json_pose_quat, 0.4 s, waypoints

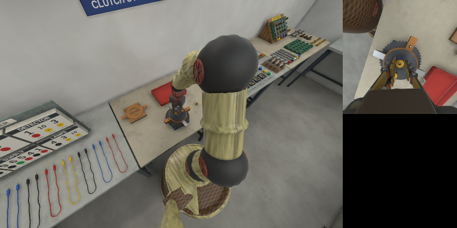R 403 -139 152, -1 0 -100, 88 47 0, 25. Camera 33 152 880, 44 -30 -85, -55 -83 0
{"arm": {"position": [0.403, -0.139, 0.152], "rotation": [0.003, -0.515, -0.857, 0.000], "gripper": 0.025}}

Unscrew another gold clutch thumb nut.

{"arm": {"position": [0.403, -0.140, 0.152], "rotation": [0.003, -0.387, -0.922, 0.001], "gripper": 0.015}}
